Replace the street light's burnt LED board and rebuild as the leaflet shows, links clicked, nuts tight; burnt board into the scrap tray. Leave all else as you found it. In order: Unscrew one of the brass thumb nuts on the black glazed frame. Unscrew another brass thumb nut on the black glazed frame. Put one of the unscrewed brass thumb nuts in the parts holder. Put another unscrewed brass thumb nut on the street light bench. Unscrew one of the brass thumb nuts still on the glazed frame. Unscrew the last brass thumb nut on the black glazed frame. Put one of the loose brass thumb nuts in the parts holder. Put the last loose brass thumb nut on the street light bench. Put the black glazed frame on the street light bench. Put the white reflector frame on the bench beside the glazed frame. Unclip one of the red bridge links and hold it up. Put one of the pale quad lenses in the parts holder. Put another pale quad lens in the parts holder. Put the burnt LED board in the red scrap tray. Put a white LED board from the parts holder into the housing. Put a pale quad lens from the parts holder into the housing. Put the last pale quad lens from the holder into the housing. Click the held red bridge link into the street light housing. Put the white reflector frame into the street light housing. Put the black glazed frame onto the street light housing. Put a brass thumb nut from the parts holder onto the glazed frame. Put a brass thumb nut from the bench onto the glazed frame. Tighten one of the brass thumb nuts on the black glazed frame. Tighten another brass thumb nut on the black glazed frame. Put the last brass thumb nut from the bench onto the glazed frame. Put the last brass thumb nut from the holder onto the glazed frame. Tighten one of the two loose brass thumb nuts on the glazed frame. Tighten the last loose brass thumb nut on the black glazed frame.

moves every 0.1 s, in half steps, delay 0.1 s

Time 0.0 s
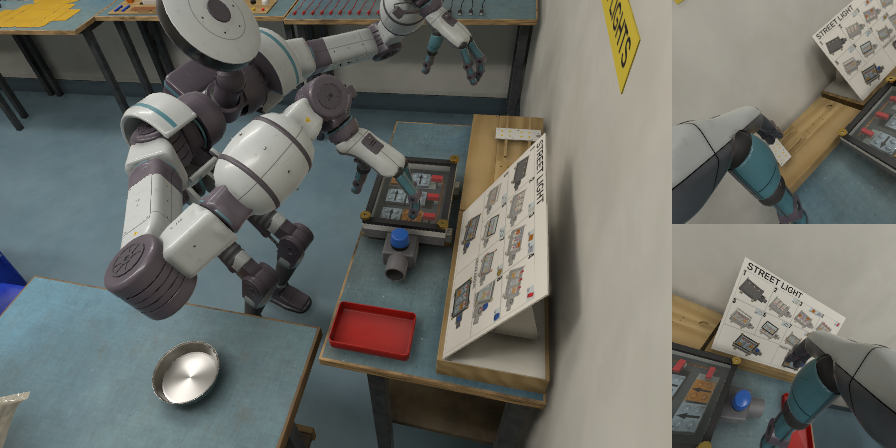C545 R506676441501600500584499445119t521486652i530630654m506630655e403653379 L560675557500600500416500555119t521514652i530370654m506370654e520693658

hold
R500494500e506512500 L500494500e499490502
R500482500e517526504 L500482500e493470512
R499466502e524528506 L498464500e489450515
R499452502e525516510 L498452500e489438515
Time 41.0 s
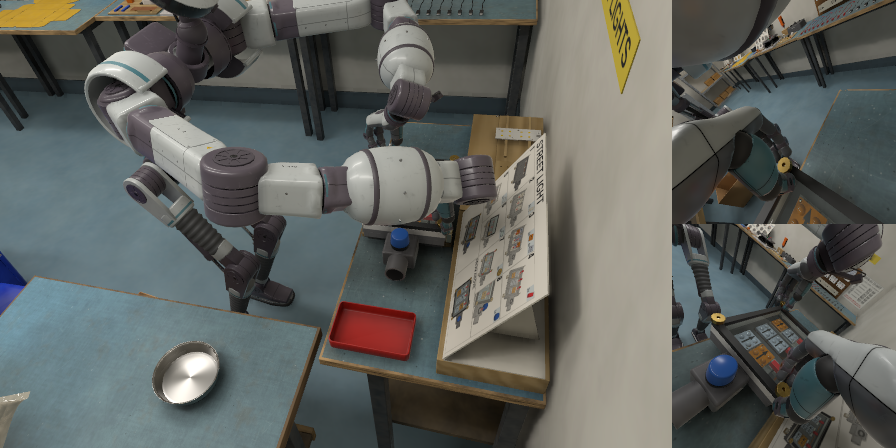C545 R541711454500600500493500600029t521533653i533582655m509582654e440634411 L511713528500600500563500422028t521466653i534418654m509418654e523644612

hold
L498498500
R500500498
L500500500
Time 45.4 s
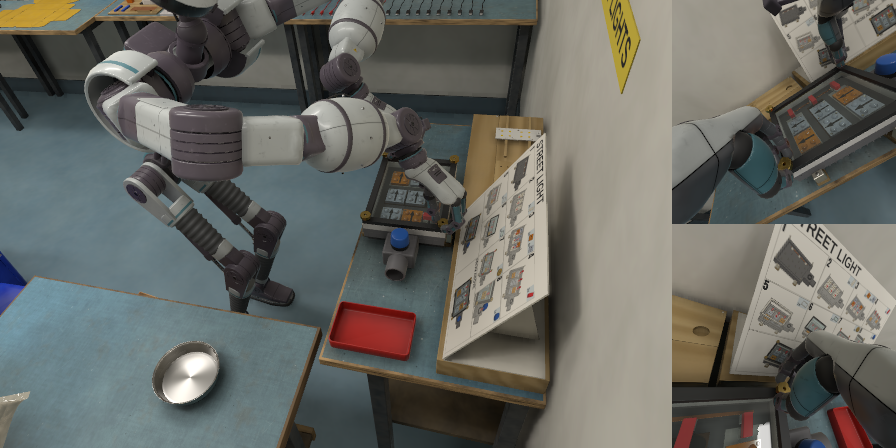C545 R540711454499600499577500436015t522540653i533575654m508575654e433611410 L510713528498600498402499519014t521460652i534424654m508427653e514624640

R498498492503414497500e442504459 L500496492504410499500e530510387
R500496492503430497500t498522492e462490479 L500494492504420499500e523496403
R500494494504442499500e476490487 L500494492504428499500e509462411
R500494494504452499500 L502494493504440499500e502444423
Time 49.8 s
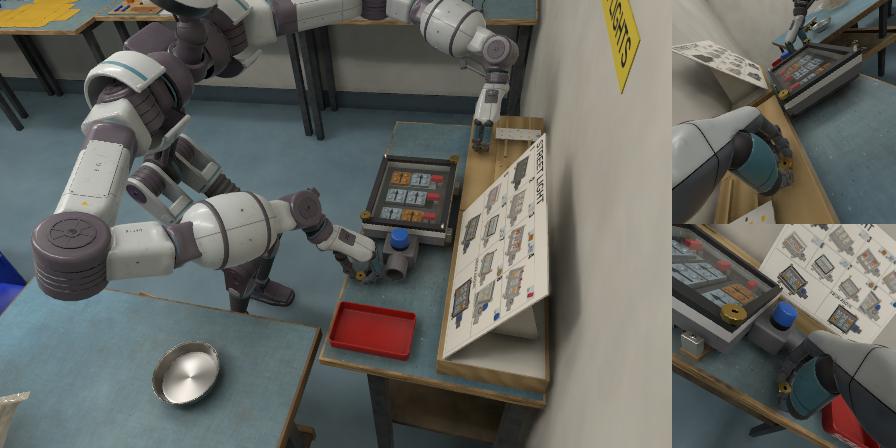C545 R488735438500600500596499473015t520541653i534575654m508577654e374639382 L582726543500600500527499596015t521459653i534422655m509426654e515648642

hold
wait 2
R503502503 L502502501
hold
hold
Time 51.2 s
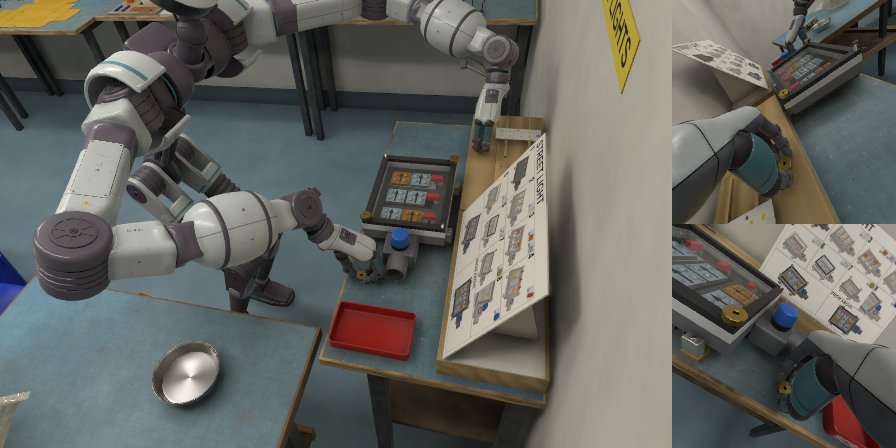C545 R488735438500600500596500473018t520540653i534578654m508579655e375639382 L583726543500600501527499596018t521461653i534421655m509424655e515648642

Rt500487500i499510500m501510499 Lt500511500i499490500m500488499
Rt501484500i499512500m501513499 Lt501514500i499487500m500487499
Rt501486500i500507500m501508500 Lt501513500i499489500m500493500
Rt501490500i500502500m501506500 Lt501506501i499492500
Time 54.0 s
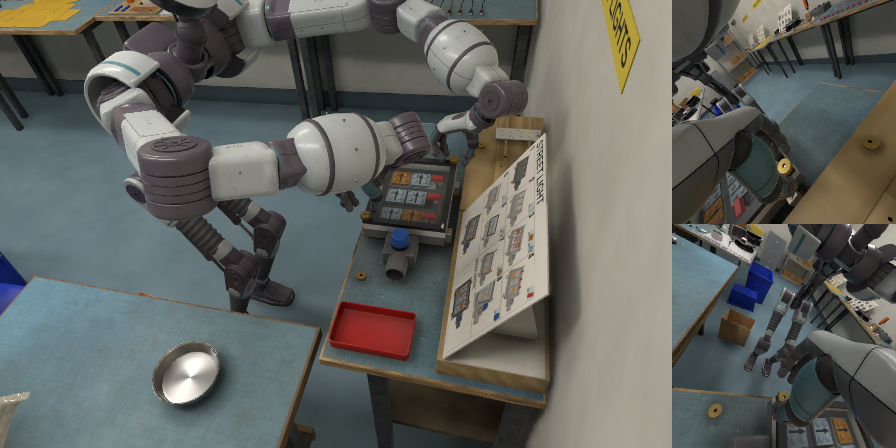C545 R493701461501600498421502561041t521527654i533588654m509588655e421619400 L557714515500600500581500441040t521473653i534412654m509413654e523635586

R504528517506582499500e437514464 L500506498500500498500m500499501
R501532506505554497500e457512476
R500534500503526497500 Lm501498502
R500532500 L502506500
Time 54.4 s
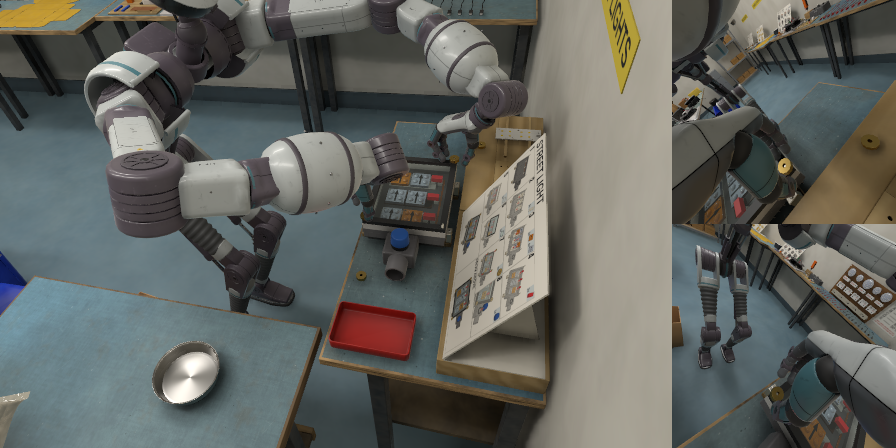C545 R494706466500600499478501597041t521527654i533588654m509588655e411620394 L557714515500600500581500441040t521473653i534412654m509413654e523635586

R502530500
R502524500
hold
Lm500497501
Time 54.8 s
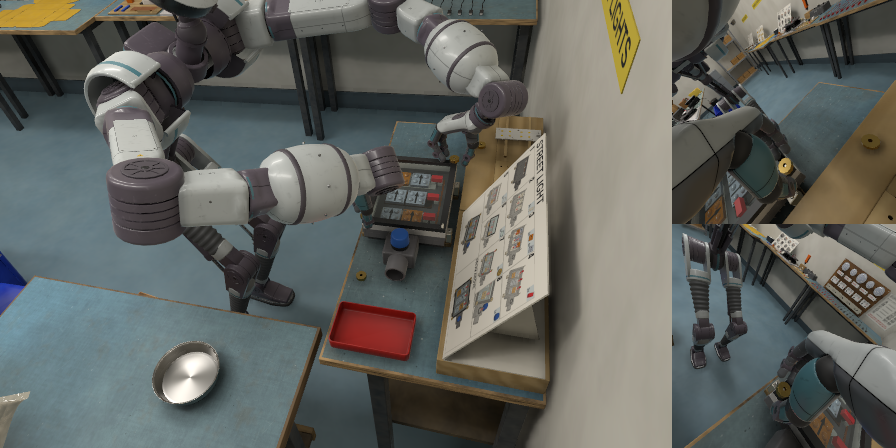C545 R494712467501600500481500598040t521527654i533588654m509588654e410623393 L557714515500600500581500441040t521473653i534412654m509413654e523635586

hold
Rt500502499 Lt500499500m500498501
R502502500t500505499i500497500m500497500 L502504500t500496500i500503500m500503501
R502498500t500506499i500496500m500496500 L502498501t500494500i500504500m500504501
R502496500t500504500i500496500m500496500 L502496501500498498500i500504500m500505500
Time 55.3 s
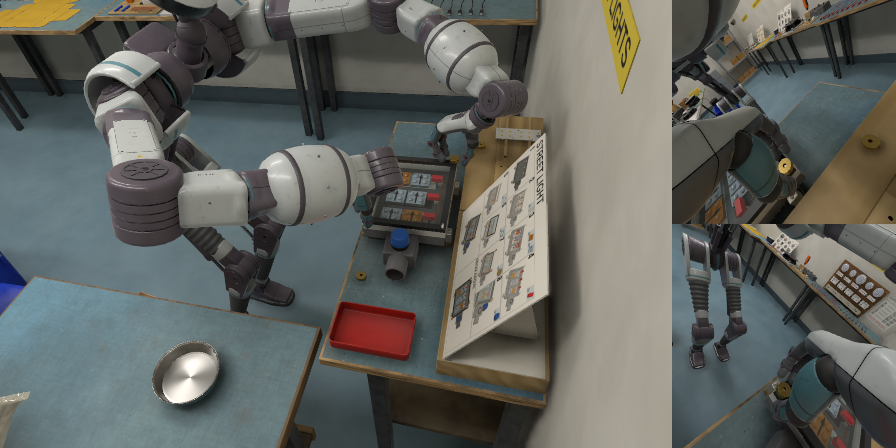C545 R494712467501600500481500598036t522530653i533587654m509586654e410623393 L557714515500600500581500441037t521471653i534413654m509413655e523635586

R502496500500498500500t500503500i500496500m500496500 Lt500495500i500504500m500506500
Rt500502500i500496500m500496500 Lt500496500i500504500m500506500
Rt500503500i500496500m500496500 L500500500500498500500t500496500i500504500m500505500
Rt500503500i500496500m500496500 L500500500t500496500i500504500m500506500
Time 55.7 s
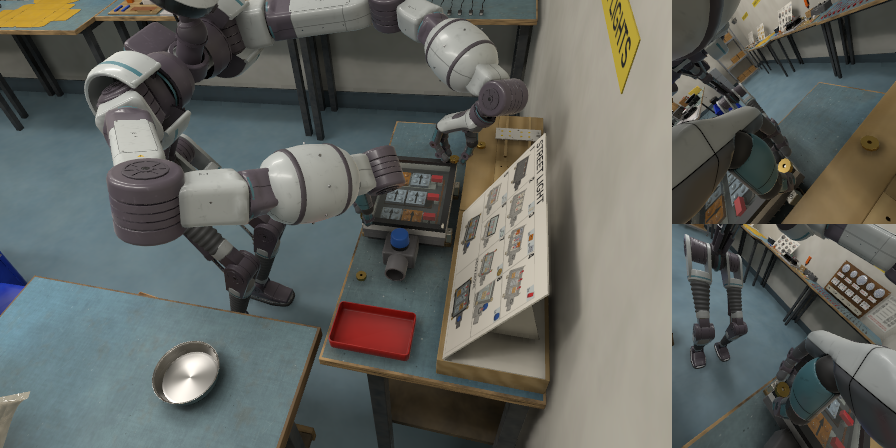C545 R494711466501600500480500598027t522534653i533581654m509581654e410623393 L558714515501600500581499442025t521465653i534418654m509421655e523634587

R500500500500498500500t500503500i500496500m500496500 Lt500496500i500504500m500506500
Rt500503500i500496500m500496500 Lt500501500i500504500m500506500
Rt500503500i500496500m500501500 L500500500500498500500i500504500m500500499
Rt499503500i501500500 Li500505500
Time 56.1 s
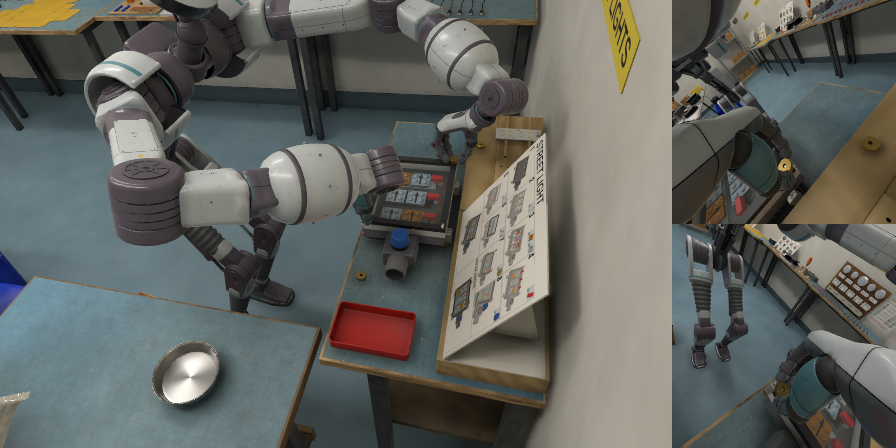C545 R494711467501600500479500598021t522537653i533578655m509578655e410623393 L557714515501600500582500442019t521463654i534422654m509424656e523635587

R502502500498498500500t499500500i500499500m500499500 Li500505500
Rt501508497i499495498m500494498 Lt501493499i500502500m500505499
R500500500500498502500t502515496i498491498m500490497 L500500500500498500500t501486497i499505498m499509498
R500500500500470500500t501509498i499495498m500495498 L500502500500468500500t502478494i498508497m499512496
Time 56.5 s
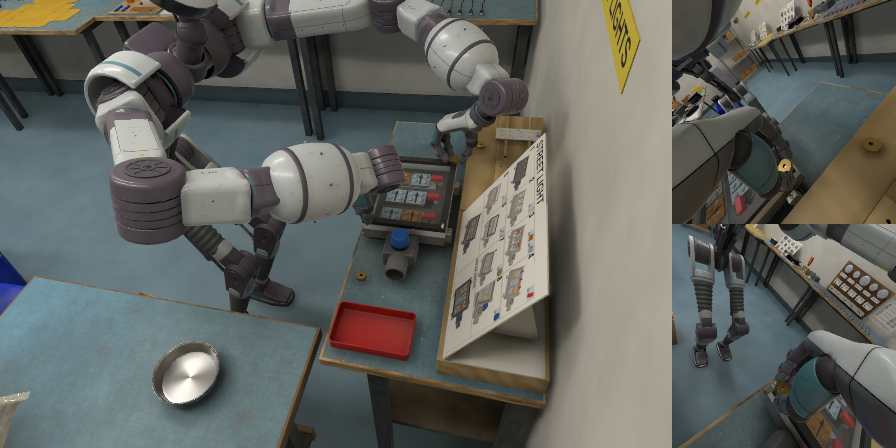C545 R495711467501600500478501598019t522538653i534577655m509578654e411623394 L557714515501600500582500443019t521464653i534425655m509424655e523635587

R500500500500424500500t501510497i499494498m500495498 L500502500500424500500t501483495i498507497m499509496e504514540
R500500500500394500500t501512497i499493498m500493498e591502552 L502502501500394500500
R500500502499384502500t502514496i499492498m500492497 L500500502498384500500t501482494i499508497m500508496
R500500500498382500500t503517495i499491497m500491496 L500500502498382500500t501480494i499510497m500510496e496508614
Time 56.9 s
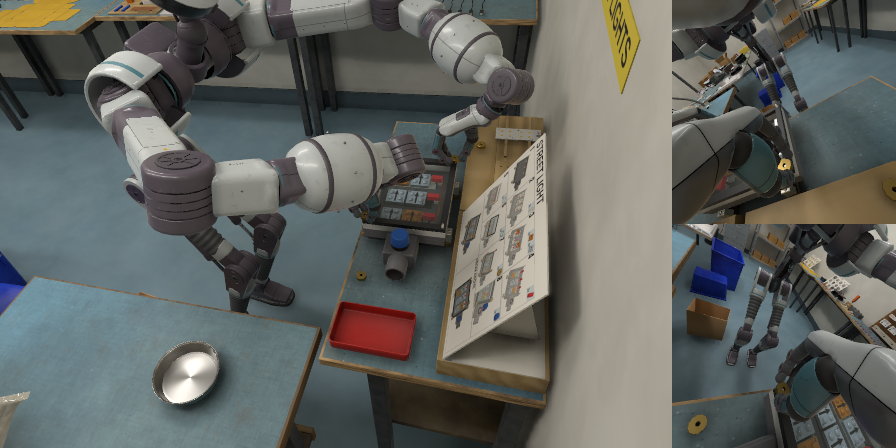C545 R495711467502600501430500571016t521540652i534576654m509577655e422624399 L558714515501600502600499496015t522461653i534425654m509426654e523636594

R500500500496382501500t503519494i498490497m499490496e577490559 L499500502498382500500t501479493i498511496m500512495e488496627
R500500498496384501500m499490496 L499500502496382501500e481484630
R500500498496386501500t503520493i498491497 L500500502496384499500
R500500498496394501500e531476534 L500500502496392499500e470468611
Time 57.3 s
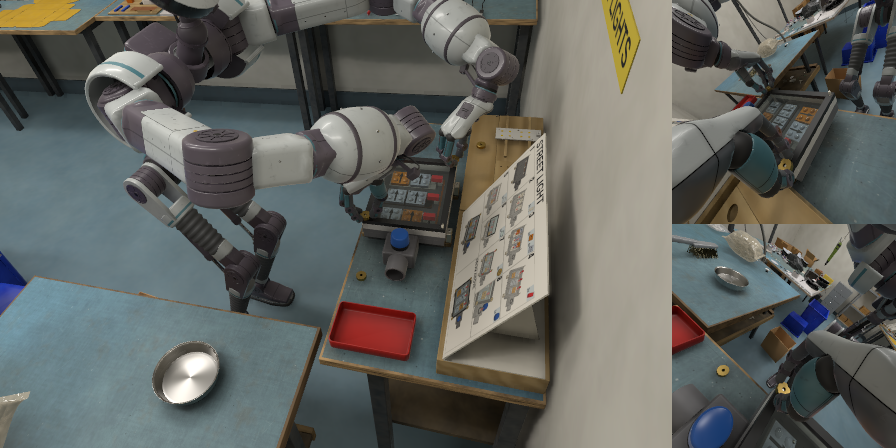C545 R495711467501600502400501494015t521540653i533575654m508576654e437622410 L557714515501600502569498573015t522461653i534425654m509426654e522635618

R500500498496402501500 L498500500496404499500
R500500498498408499500 L498500500496414499500e472444563
R500500498498414499500 L498500500496426499500
R499500496498418499500e492476500 L498500499498436499500
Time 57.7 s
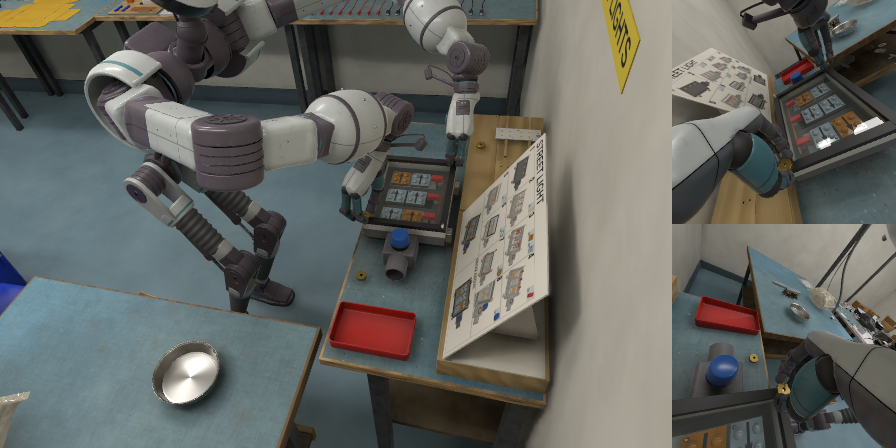C545 R495711467500600501428501430015t521540652i533575654m508575654e441619415 L557714515500600501508499600015t522461653i534425654m509426654e516626635

R499500496498426500500 L500500498500446498500
R500500498500454498500 L500500498500466498500
R499500496501482498500
R501500496
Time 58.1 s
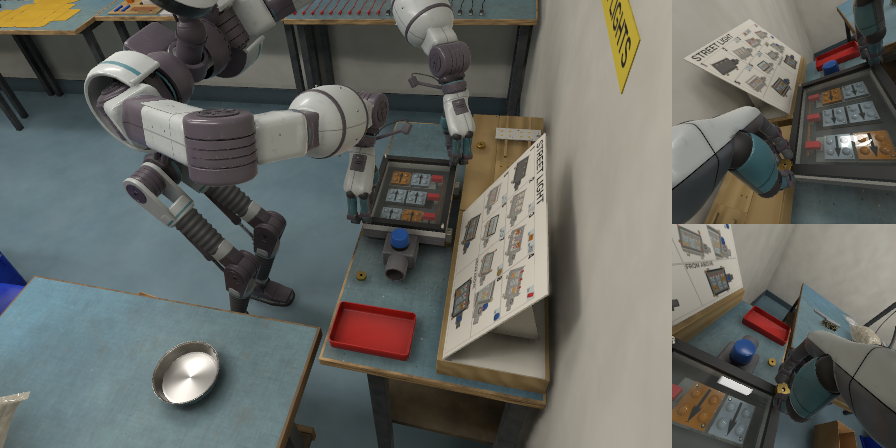C545 R495711467500600500464500407015t522539652i533574654m508575654e439615414 L557714515500600500476500597015t522461653i534426654m509426654e513613636

hold
hold
Rt501511497i499495498m500496498 Lt501489497i499505499m499506498
Rt500501500i500500501m500499500 Lt500499500i500501500m500501500
Rt500499500i500501500m500501500 Lt500501500i500499500m500499500
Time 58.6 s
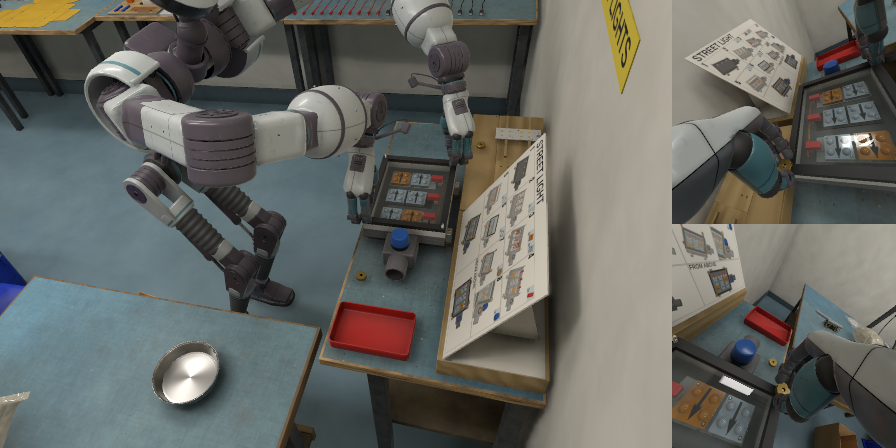C545 R495711467500600500465500406016t522539652i533574654m508575654e438615414 L557713515500600500476500597015t522462653i534425654m509426654e513612636

Ri500501500
R501502498500502500500t500500499i500501500m500501500 Lt500500499i500499500m500499500
Ri500502500m500502500 Li500498500m500499500
Rt501497500i500506500m500506500 Lt500504500i500494500m500494500
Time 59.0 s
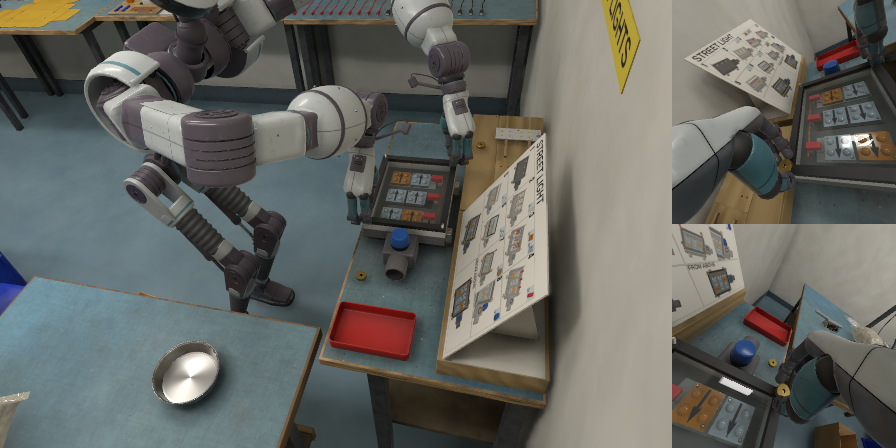C545 R495711467500600500465500406020t521536653i533576654m508576654e438615414 L557713515500600500476500597019t522464653i534424654m509425655e513612636

R500500500t501492500i500510500m500512500 Lt500508500i500490500m500487499
Rt500489500i500510500m501511500 Lt500511500i500490500m500486499
Rt500493500i500507500m501507500 Lt500506500m500492500
Rt499499500m501502500 Lt500501500
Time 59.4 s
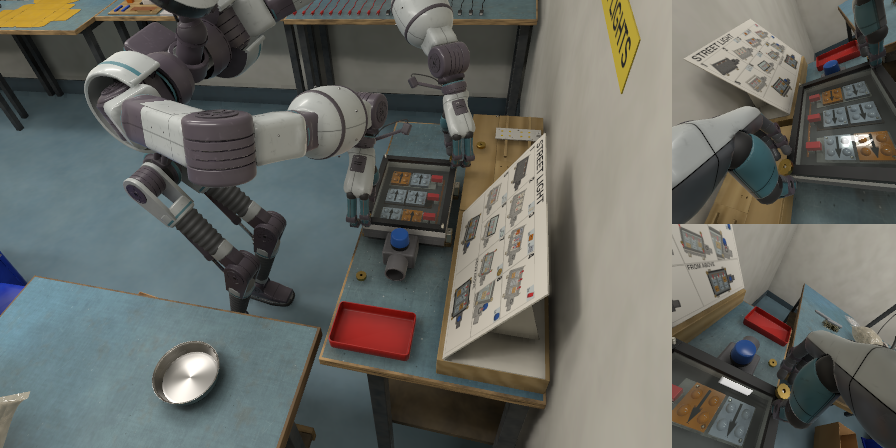C545 R495711467500600500464500407039t522527653i533586654m509588654e438615414 L557714515500600500476500597039t521473653i534414654m509412654e513612636

hold
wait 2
R495500487 L503500487e506520499
R489500474 L506500474e511532493
R486500477 L501500473e510524489
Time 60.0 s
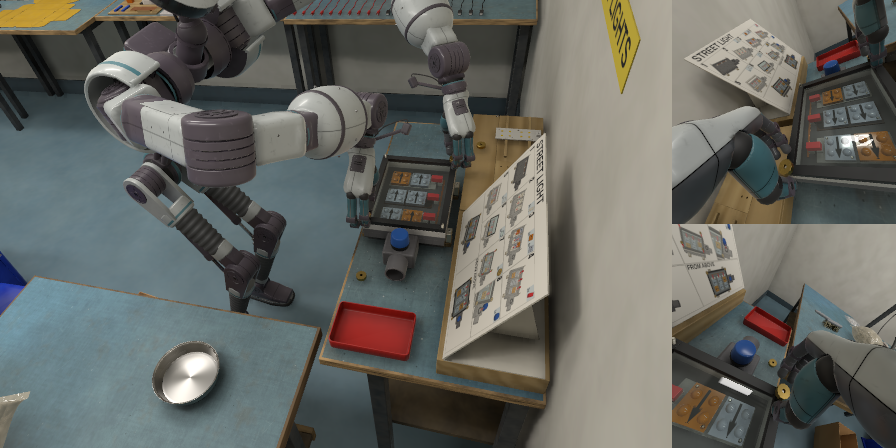C545 R494711466500600500464500407040t521528653i533588654m509589654e438615413 L557713514500600500476500597040t522472653i534412654m509411654e513614636

R484500487t500502500 L495498479e505512495
R482500492 L490500484e503510497
R482502492t499508500 L490500484t501492499e503510497
R484502487t499510499 L491500480t502490499e504508493
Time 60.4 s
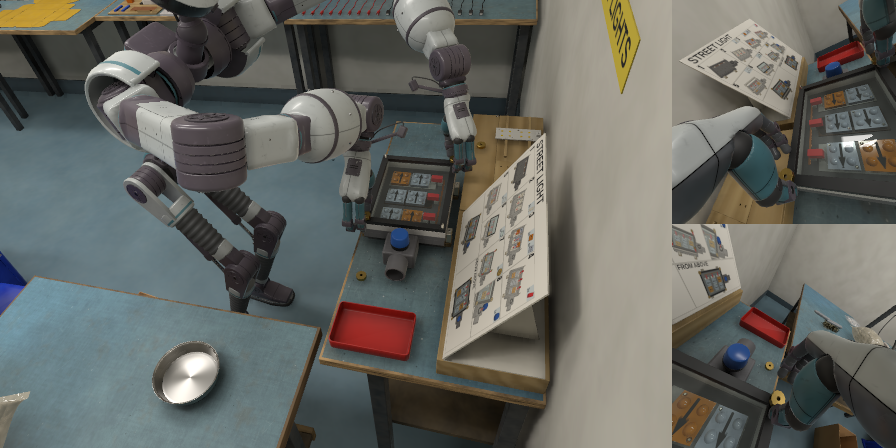C545 R492711464500600500464501407047t522521654i533588654m509589654e434614410 L557713510500600500476500597047t520479654i534412654m509411654e515618635

R485502483t500512499 L494500477t502488499
R491504480t501514499 L500500475t501486499
R495504479t504514499 L507500478t499485499
R501502477t506513499 L514500480t497487498
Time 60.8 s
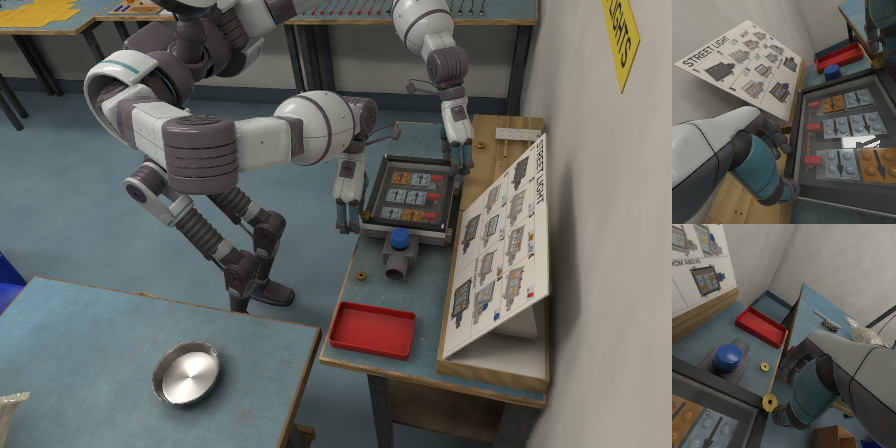C545 R488711461500600500465501406045t516523653i533588654m509589654e432614408 L555713507500600500476500597045t525477654i534412654m509411654e516619632

R507502480t507509499 L519502485t495491498
R512502483t507504499 L520500491t495496499
R514502488t502497500 L519500495t497503500
R515498492t499492501e503492505 L517500502t500507501
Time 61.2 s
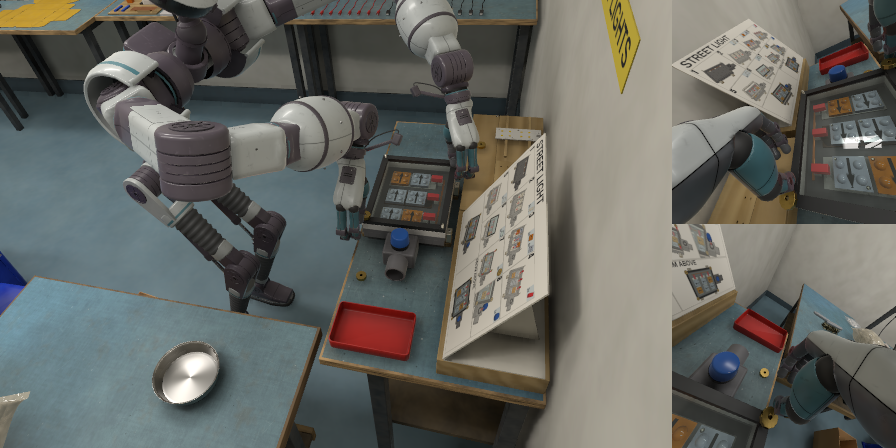C545 R489711457500600501464501407032t522536652i533588654m509589654e429614406 L557714503500600500476500597032t522464652i534412654m509411654e517620629

R517498494t498490501 L516500506t500508501
R518500500t498490501 L517500512t500509501
R520502505t499491501 L515502517t498511501e497500511
R517502512t499491501 L509502520t498512501
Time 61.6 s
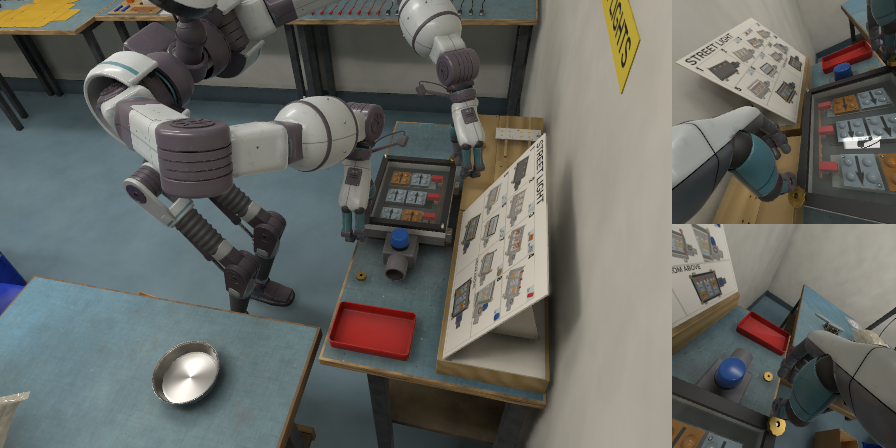C545 R492711455500600500464500407036t522532652i533588654m509589654e430614407 L561713503500600500476500597033t523465652i534412654m509411654e517622629

R513500517t499490502 L503502522t498513502
R507500521t499489502 L498502523t499515502
R504500524t497488502 L492502525t501516502
R498500523 L486502520t503516502
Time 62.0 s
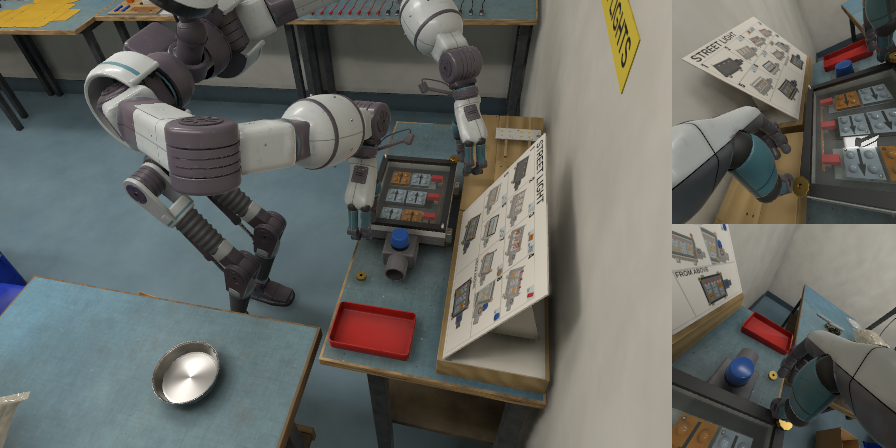C545 R495711457500600500464500407038t525530653i533588654m509589654e433614409 L563713507500600500476500597034t518467652i534412654m509411654e517622632

R493500520t495492500 L483502515t505512502
R489500515t495497500 L483498506t506505501
R488500511t494500499 L482498502t504499501
R488500509t495504499 L485500499t501491499
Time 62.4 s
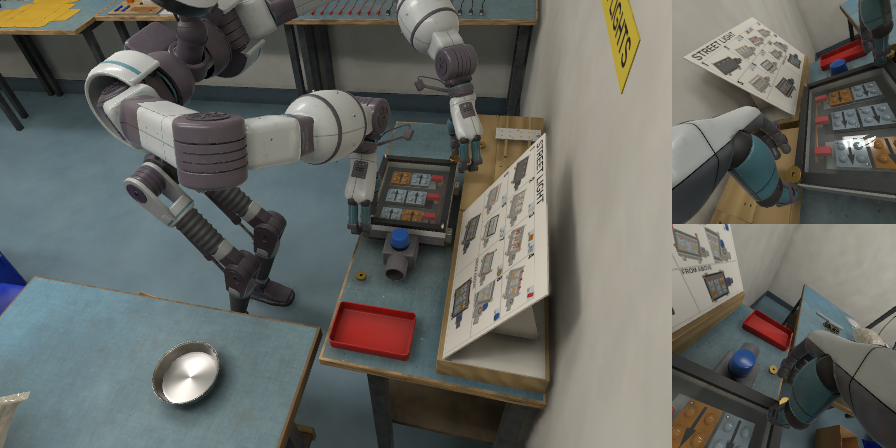C545 R495711461500600500464500407049t523519654i533588654m509589654e435614411 L560713510500600500476500597051t521483654i534412654m509411654e516622635

R485500508t497506499 L487502499t500489499
R484500504t498508499 L486500495t500487498e499490496
R484500500t498509499 L485498489t502487499e500486492
R482500494t499510499 L485498483t503487499
